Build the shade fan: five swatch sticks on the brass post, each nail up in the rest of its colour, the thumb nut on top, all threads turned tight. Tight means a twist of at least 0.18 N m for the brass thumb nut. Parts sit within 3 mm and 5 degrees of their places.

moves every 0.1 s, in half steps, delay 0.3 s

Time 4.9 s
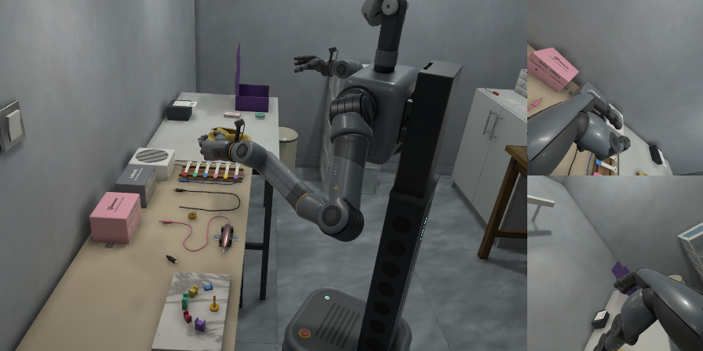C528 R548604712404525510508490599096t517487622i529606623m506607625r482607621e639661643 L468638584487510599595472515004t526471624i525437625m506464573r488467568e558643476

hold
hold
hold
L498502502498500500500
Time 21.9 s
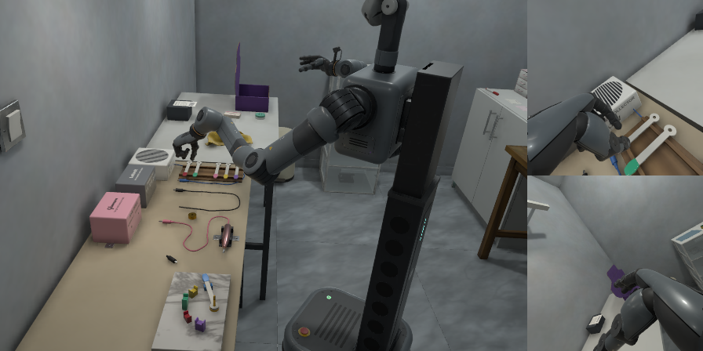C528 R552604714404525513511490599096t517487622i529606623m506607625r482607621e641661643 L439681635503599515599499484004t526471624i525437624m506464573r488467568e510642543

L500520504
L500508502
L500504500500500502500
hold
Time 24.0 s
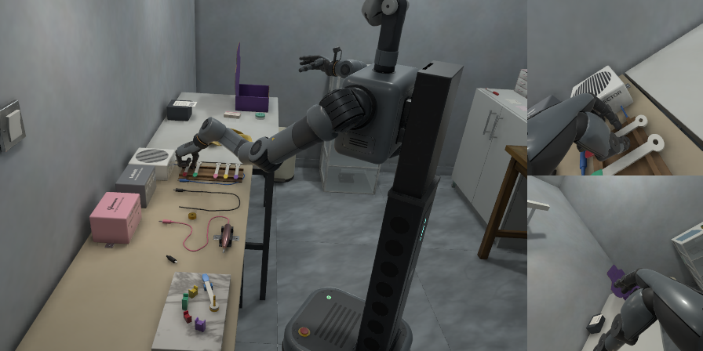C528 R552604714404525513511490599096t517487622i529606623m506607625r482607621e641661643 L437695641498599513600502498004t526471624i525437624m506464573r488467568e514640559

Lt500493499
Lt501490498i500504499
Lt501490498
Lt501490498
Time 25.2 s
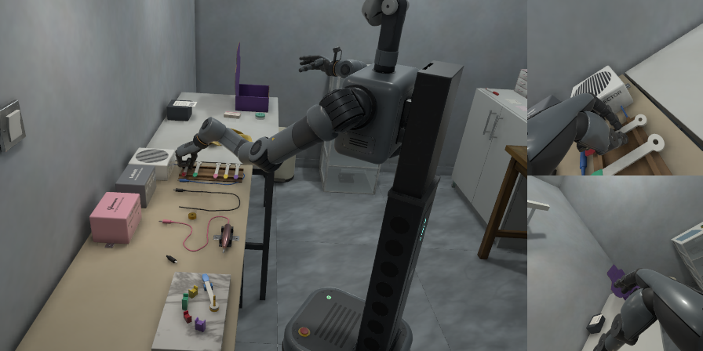C528 R552604714404525513511490599096t517487622i529606623m506607625r482607621e641661643 L437695641498599513600502498000t525464625i525439624m506464573r488467568e514640559

L500480500
hold
hold
hold
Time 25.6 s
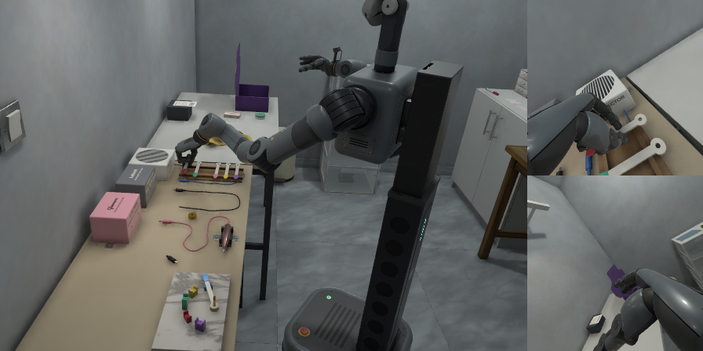C528 R552604714404525513511490599096t517487622i529606623m506607625r482607621e641661643 L437691641498599513600502498000t525464625i525439624m506464573r488467568e513639558

L500486498
L501468492500502500500
L503450475500506500500
L507442455498510500500
L512452424500512500500
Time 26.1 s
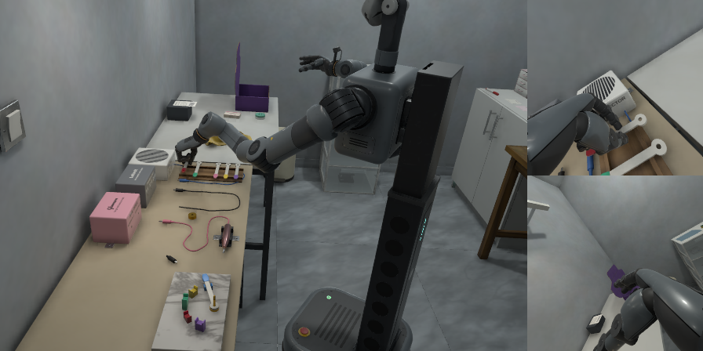C528 R552604714404525513511490599096t517487622i529606623m506607625r482607621e641661643 L437690641498599513600502498000t525464625i525439624m506464573r488467568e512639557

L517472396500514500500
L519490381500516498500e513528376
L521496379500516498500e519518375
L521500379500516498500
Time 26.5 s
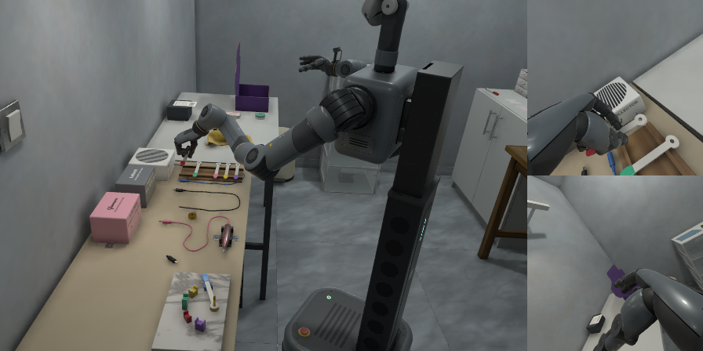C528 R552604714404525513511490599096t517487622i529606623m506607625r482607621e641661643 L439679632499599513600502492000t525464625i525439624m506464573r488467568e511643545

L521502381500516498500
R502500502 L522502383500516500500
L521502381500516500500
R502500500 L521500379500516498500
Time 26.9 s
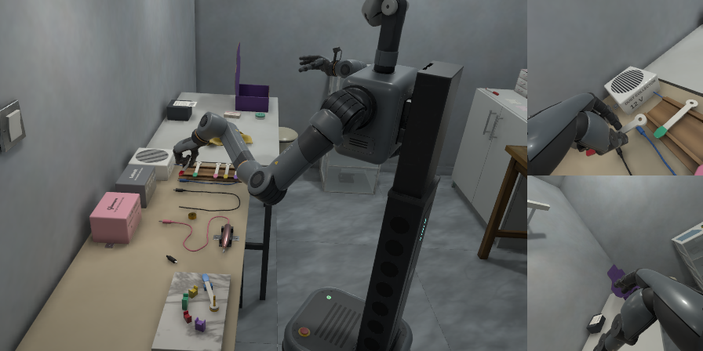C528 R551604713404525513511490599096t517487622i529606623m506607625r482607621e641661643 L444677606501599514598502480000t525464624i525439624m506464573r488467568e515647519

L521500379498516498500
L521500381498516498500
L520500383500516498500
L520500383500516500500
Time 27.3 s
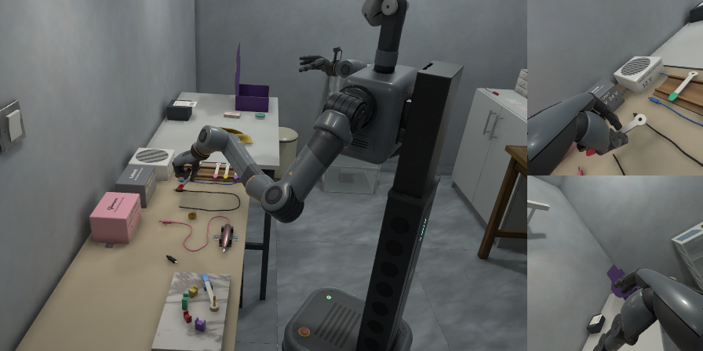C528 R552604714404525513511490599096t517487622i529606623m506607625r482607621e641661643 L448677584502599514595502470000t525464624i525439624m506464573r488467568e525644495

L519502381500516500500
L519502379500516498500
L519500379500516498500
R498500500 L519500381498516498500
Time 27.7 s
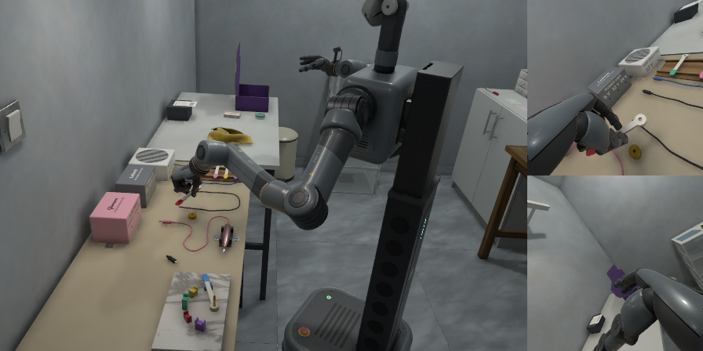C528 R552604714404525513511490599096t517487622i529606623m506607625r482607621e641661643 L453677555504599513590502457000t524464624i525439624m506464573r488467568e538634475

L519502381498516498500
L519502381498516498500
L520500383500518500500
L522500383500518498500
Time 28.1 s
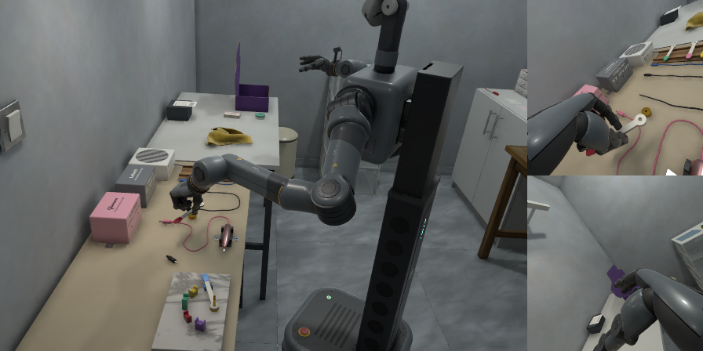C528 R552604714404525513511490599096t517487622i529606623m506607625r482607621e641661643 L457677529506599512584501447000t524464624i525439624m506464573r488467568e551621463

L521502381498518498500
L519502381498518498500
L520500383500518498500
L520500383500518498500
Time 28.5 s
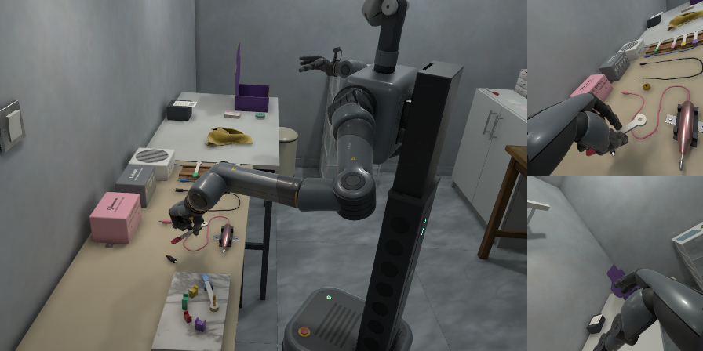C528 R552604714404525513511490599096t517487622i529606623m506607625r482607621e641661643 L462677503508599511577501436000t524464624i525439624m506464573r488467568e561615460

L519502381498518498500
L519502381498518498500
L520502385498516498500
L515500400498514498500
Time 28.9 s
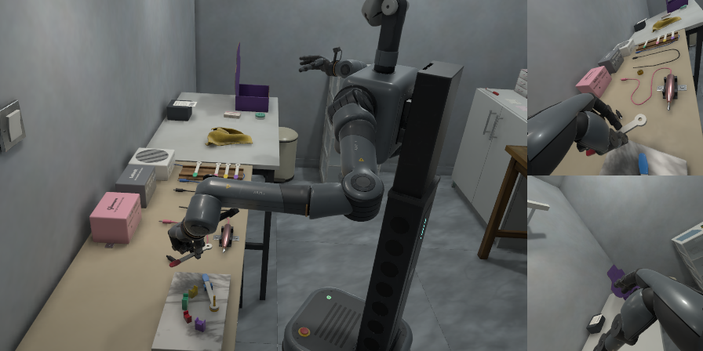C528 R552604714404525513511490599096t517487622i529606623m506607625r482607621e641661643 L466677478510599510568501427000t524464624i525439624m506464573r488467568e563616460

L513500418498512498500
L510500443498508500500e470486499
L506500463498506500500
L504500479
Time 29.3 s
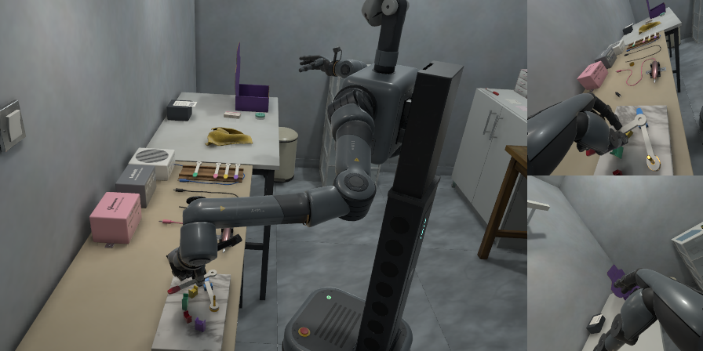C528 R552604713404525513511490599096t517487622i529606623m506607625r482607621e641661643 L471677453511599509559500419000t524464624i525439624m506464573r488467568e557616460

R502500500 L499500494
L500500498500500498500
hold
hold
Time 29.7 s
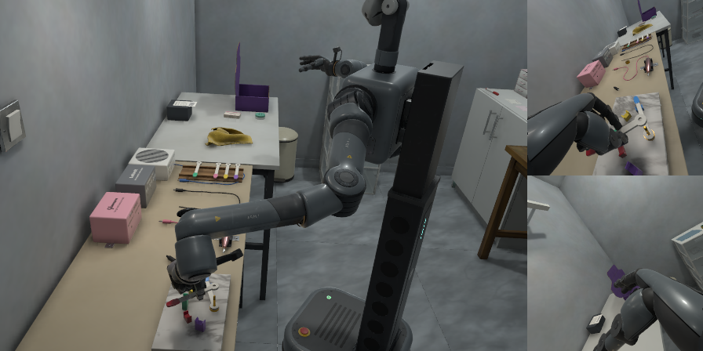C528 R552604714404525513511490599096t517487622i529606623m506607625r482607621e641661643 L472677444511599508555500417000t524464624i525439624m506464573r488467568e553614461

hold
L502514500490500499500
L502528502484498498500
L500528504488498499500
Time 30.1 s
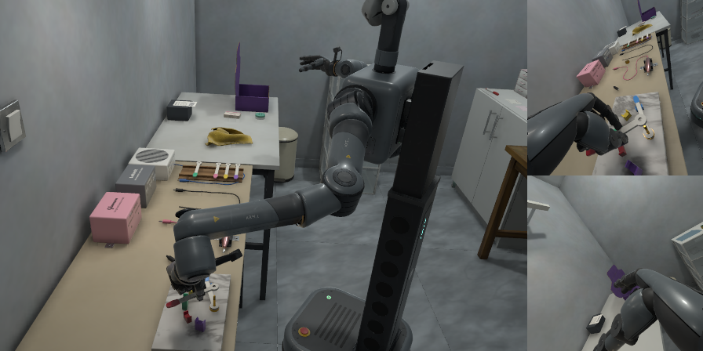C528 R552604713404525513511490599096t517487622i529606623m506607625r482607621e641661643 L472677444512599508555500417000t524464624i525439624m506464573r488467568e552614461

L499520506496500500500
L496516504
L496512504
L498510502
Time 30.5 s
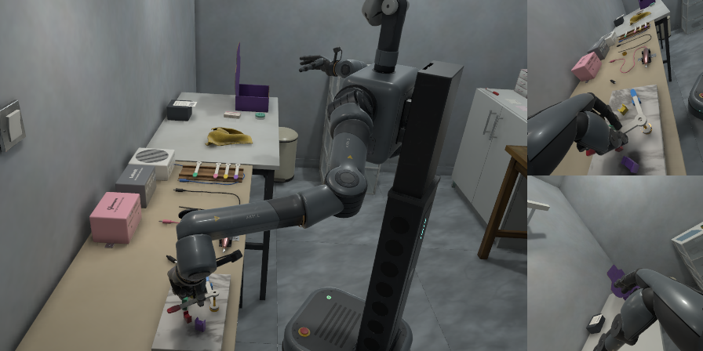C528 R552604714404525513511490599096t517487622i529606623m506607625r482607621e641661643 L472682444513599500556493417000t524464624i525439624m506464573r488467568e554615461

L502508500
hold
L502502498
hold
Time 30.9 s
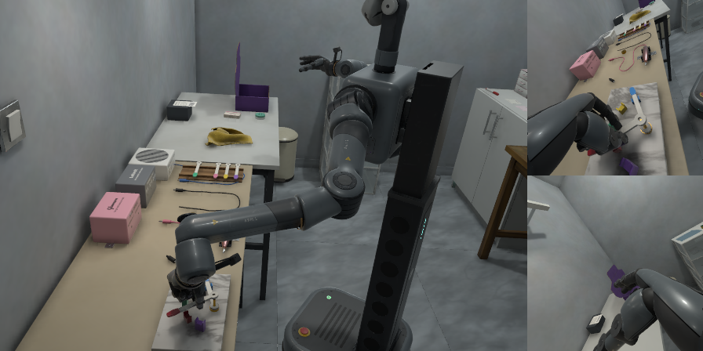C528 R552604713404525513511490599096t517487622i529606623m506607625r482607621e641661643 L472685445513599500556493417000t524464624i525439624m506464573r488467568e553616461

L500500500
hold
hold
hold
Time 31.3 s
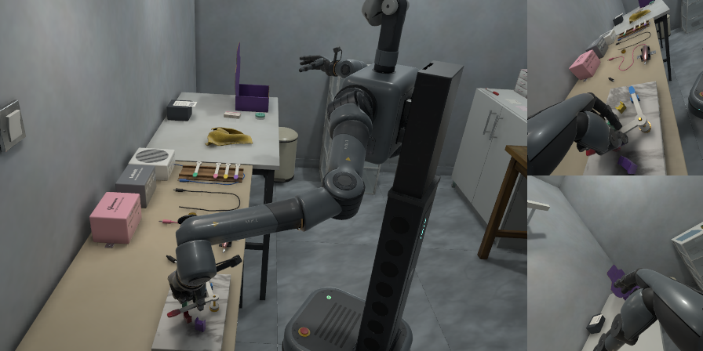C528 R552604713404525513511490599096t517487622i529606623m506607625r482607621e641661643 L472685444513599500556493417000t524464624i525439624m506464573r488467568e553617461

hold
L500508500
L500518500
L500522500
L500520500
L500516500
L500512500
